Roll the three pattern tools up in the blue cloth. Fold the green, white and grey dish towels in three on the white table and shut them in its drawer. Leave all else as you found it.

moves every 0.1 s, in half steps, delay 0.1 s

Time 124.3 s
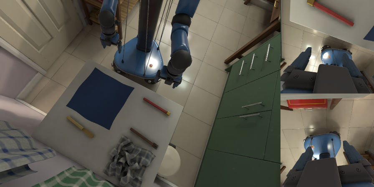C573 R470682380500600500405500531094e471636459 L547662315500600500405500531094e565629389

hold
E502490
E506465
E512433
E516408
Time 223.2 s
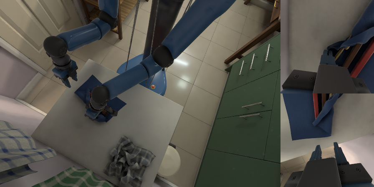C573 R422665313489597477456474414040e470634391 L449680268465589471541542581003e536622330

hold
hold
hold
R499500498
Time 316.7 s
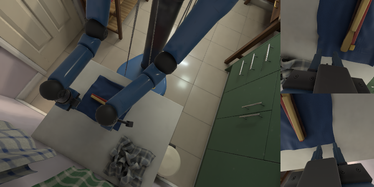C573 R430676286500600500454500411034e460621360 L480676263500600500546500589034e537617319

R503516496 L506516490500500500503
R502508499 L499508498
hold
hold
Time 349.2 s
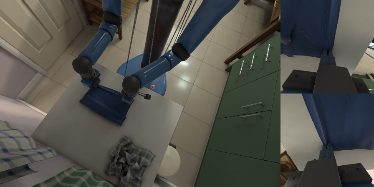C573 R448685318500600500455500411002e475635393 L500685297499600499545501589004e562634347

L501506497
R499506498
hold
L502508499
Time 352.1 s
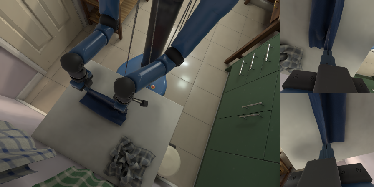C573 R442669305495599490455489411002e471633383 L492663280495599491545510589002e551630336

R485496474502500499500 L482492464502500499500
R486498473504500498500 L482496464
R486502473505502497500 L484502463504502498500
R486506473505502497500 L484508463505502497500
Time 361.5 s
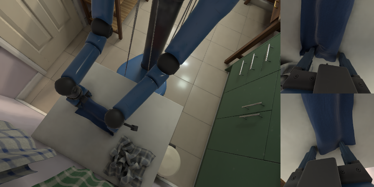C573 R436685294500600500447500415072e465626368 L485685262500600500553500585077e540620320

L500500500500500500500
R500498500500500500497
L501500502500500500497
R500498500500500500497
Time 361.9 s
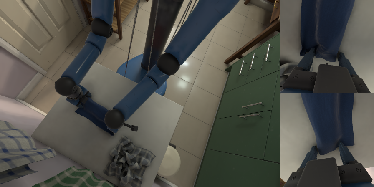C573 R436685294500600500447500415066e465626368 L485685262500600500553500585074e540620320

L500500500500500500497
R500500500500500500497
L500500500500500500497
R500500500500500500497
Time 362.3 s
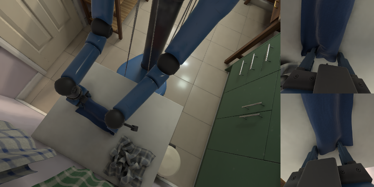C573 R436685294500600500447500415060e465626368 L485685262500600500553500585068e540620320

L500500500500500500497
R501500502500500500497
L501500502500500500497
R500500500500500500497
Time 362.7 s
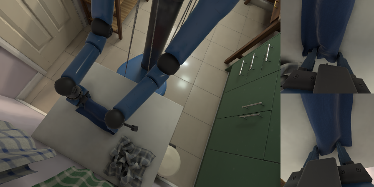C573 R436685294500600500447500415055e465626368 L485685262500600500553500585062e540620320

L500500500500500500497
R500498500500500500497
L502498499502500499497
R500500500500500500497
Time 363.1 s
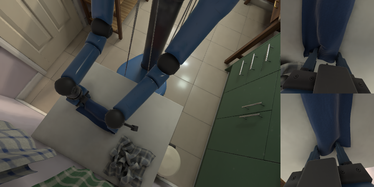C573 R436685294500600500447500415049e465626368 L485685262500600500553500585056e540620320

L500500500500500500497
R500500500500500500497
L501500502500500500497
R501500502500500500497
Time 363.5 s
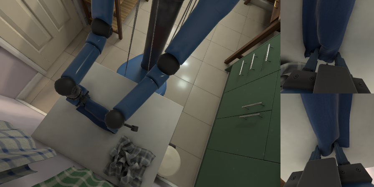C573 R436685294500600500447500415043e465626368 L485685262500600501553500585050e540620320

L500500500500500500497
R500500500500500500497
L500500500500500500497
R500500500500500500497
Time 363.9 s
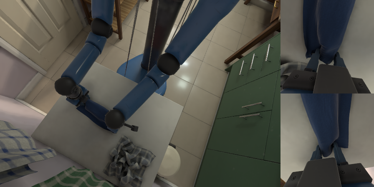C573 R436685294500600500447500415037e465626368 L485685262500600500553500585044e540620320

L500500500499500498497
R500500500500500500497
L501500502500500500497
R501500502500500500497
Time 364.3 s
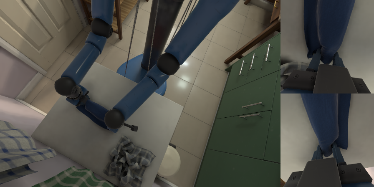C573 R436685294500600500447500415032e465626368 L485685262500600500553500585038e540620320

L500500500500500500497
R500500500502500499497
R500500500 L500500500500500500497
R500500500500500500497
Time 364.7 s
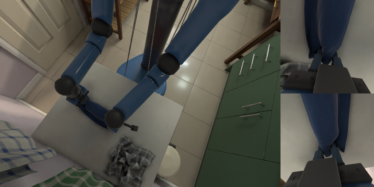C573 R436685294500600500447500415026e465626368 L485685262500600500553500585033e540620320

L501500502500500500497
R500500500500500500497
L500500500500500500497
R500500500500500500497
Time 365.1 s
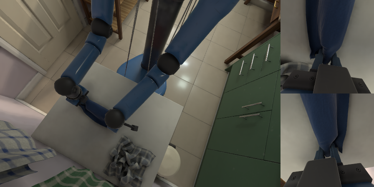C573 R436685294500600500447500415021e465626368 L485685262500600500553500585027e540620320

L500500500502500499497
R501500502500500500497
L500500500500500500497
R500500500500500500497
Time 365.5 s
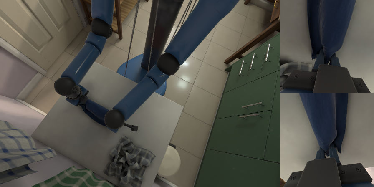C573 R436685294500600500447500415016e465626368 L485685262500600501553499585021e540620320

L501500502500500500497
hold
L500500500500500500497
hold
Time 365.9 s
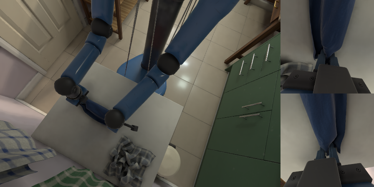C573 R436685294501600500447500415015e465626368 L485685262500600500553500585016e540620320

L500500500500500500497
hold
hold
hold
R500500500500500500495 L500500500500500500496
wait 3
L500500500500500500497
L500500500500500500505
R500500500500500500496
R500500500500500500505 L503500501500500500505
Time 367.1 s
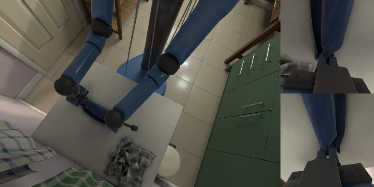C573 R436685294501600500447500415014e465626368 L485685262500600500553500585011e540620320

hold
R501500502500500500505 L500500500
hold
hold
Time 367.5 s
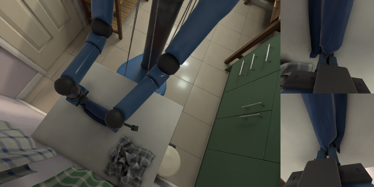C573 R436685294501600500447500415013e465626368 L485685262500600500553500585011e540620320

hold
hold
R500496500501498502500 L501496502
R500490500 L501490502
R500482500500498500500 L502484504500498500505
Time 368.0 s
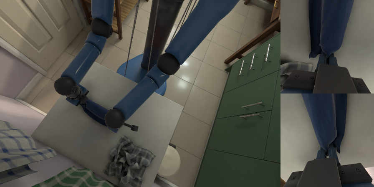C573 R436684294500600500447500415013e465626368 L485684262500600500553500585011e540620320

R500478500500498500500 L502478504
R500476500500498500505 L501474506499498498505
R501476502500498500500 L501476506
R500476504500496500500 L504478507500498500505
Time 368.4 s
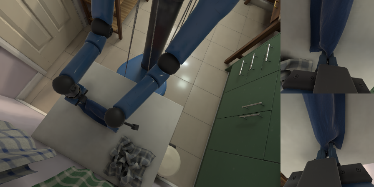C573 R436680294500600500449500414013e465626368 L486680263500600500552500586010e541621321

R500478504 L505476509500496500500
R501478502500498500500 L505476509502496499505
R501478502500496500505 L505480509
R501482502 L504484507500498500505
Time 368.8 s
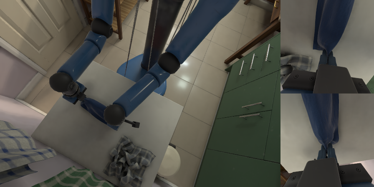C573 R436675294500600500451500413008e465626368 L486675265501600500550500587007e542621322

R501488502502498499505 L503488505
R501492502 L501492502
R501498502500500500500
R500500500
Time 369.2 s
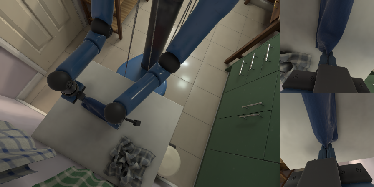C573 R436672295500600501452501412006e465626368 L487672266501600500549500587006e542622323

hold
hold
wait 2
R497500495 L497502495500498500500
R494502488 L495504489
